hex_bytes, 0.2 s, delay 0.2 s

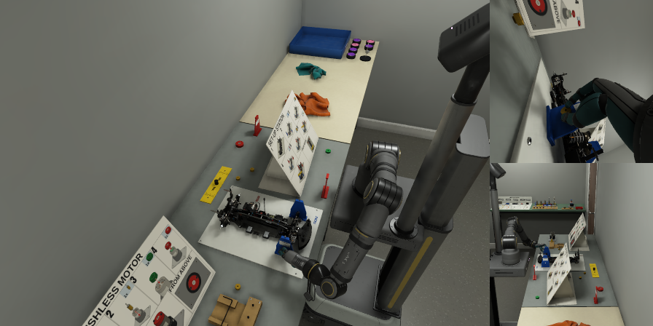R 78 1018 614, -25 65 71, -73 -61 30, 3, tips 9 27 104, 15 50 104, 6 37 55. Base. Camera 1066, -4 68 73, 100 6 0

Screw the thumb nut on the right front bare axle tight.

7F4802801800800800BDB8047F48007E8834800800800800800800800
